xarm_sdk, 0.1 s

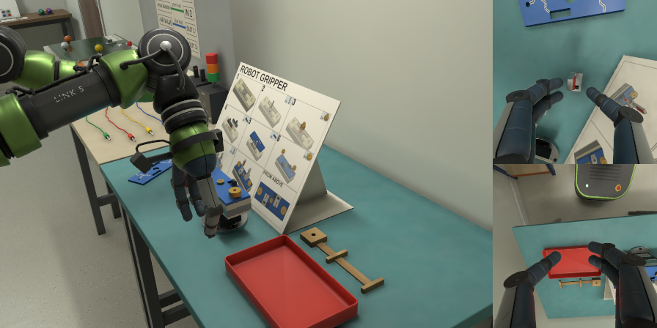R 409 -228 200, 0 1 -100, -15 99 1, 40, tips 0 -30 146, 12 28 147, -12 28 147. L 500 258 53, -11 10 -99, 90 42 -6, 34, tips 0 26 146, 12 -26 147, -12 -25 147. Base. Camera 290 -821 584, 28 85 -45, 93 -35 -7
right.set_servo_cartesian([408.6, -227.8, 199.9, 179.6, -0.2, -171.2])
right.set_gripper_position(271)
right.move_thumb(0.0, -29.5, 145.7)
right.move_index(11.5, 27.6, 146.5)
right.move_middle(-11.5, 27.8, 146.9)
left.set_servo_cartesian([500.0, 257.7, 53.1, -176.4, -7.8, 114.6])
left.set_gripper_position(230)
left.move_thumb(0.0, 25.9, 145.7)
left.move_index(11.5, -25.8, 147.0)
left.move_middle(-11.5, -24.7, 146.8)
base.move(0.0, 0.0, 0.0)

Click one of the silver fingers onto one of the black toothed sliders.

right.set_servo_cartesian([408.5, -227.9, 199.9, 179.6, -0.2, -171.2])
right.set_gripper_position(269)
right.move_thumb(0.0, -29.6, 145.7)
right.move_index(11.5, 27.7, 146.5)
right.move_middle(-11.5, 27.9, 146.8)
left.set_servo_cartesian([500.0, 257.5, 29.3, -176.6, -7.7, 114.6])
left.set_gripper_position(229)
left.move_thumb(0.0, 26.0, 145.7)
left.move_index(11.5, -25.5, 146.9)
base.move(0.2, 0.1, 0.0)
